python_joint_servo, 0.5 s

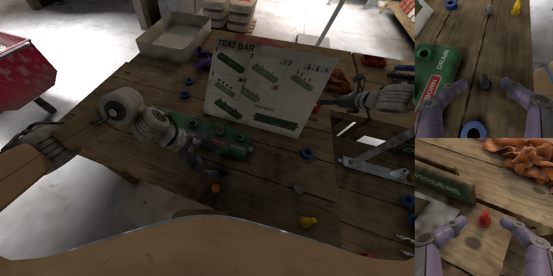R joints 41 58 -32 76 -48 -22 165, 565 -502 82, 69 2 -72, 3 -100 0, 49, tips 0 -33 146, 0 32 146. L joints 53 21 -61 110 -70 -13 152, 291 -29 83, -9 -69 -72, -99 14 0, 49, tips 0 33 147, 0 -33 147. Torso joints 507. Base. Head 0 57. Camera 91 -2 543, 54 0 -84, 0 -100 0
right.servo_j([0.723, 1.021, -0.566, 1.334, -0.839, -0.379, 2.872])
right.gripper.move(0.049)
right.move_thumb(0.000, -0.033, 0.146)
right.move_index(0.000, 0.032, 0.146)
left.servo_j([0.931, 0.363, -1.073, 1.914, -1.228, -0.224, 2.649])
left.gripper.move(0.049)
left.move_thumb(0.000, 0.033, 0.147)
left.move_index(0.000, -0.033, 0.147)
torso.move(0.507)
base.move(0.000, 0.000, 0.000)
head.move(0.001, 0.995)

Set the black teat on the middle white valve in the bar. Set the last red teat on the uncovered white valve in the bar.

right.servo_j([0.742, 0.968, -0.626, 1.222, -0.759, -0.344, 2.799])
right.gripper.move(0.039)
right.move_thumb(0.000, -0.029, 0.146)
right.move_index(0.000, 0.027, 0.146)
left.servo_j([0.880, 0.341, -1.107, 1.840, -1.173, -0.257, 2.551])
left.gripper.move(0.036)
left.move_thumb(0.000, 0.026, 0.147)
left.move_index(0.000, -0.028, 0.147)
head.move(0.000, 0.994)
